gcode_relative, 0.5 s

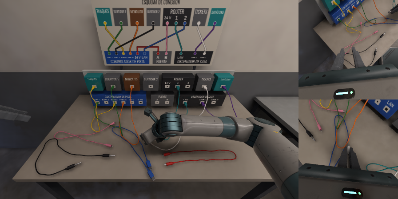R 545 25 59, 43 38 -82, 66 -75 0, 9. L 509 510 236, 50 -33 -80, -59 -80 -5, 30. Base. Head 0 36. Camera 140 1 590, 81 0 -59, 0 -100 0

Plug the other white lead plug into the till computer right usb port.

T1 G91 G1 X-3.1 Y-25.3 Z81.7 A0.1 B0.3 C22.6 S0.0
T2 G91 G1 X15.2 Y-108.8 Z-17.8 A8.9 B-21.1 C-21.5 S29.8
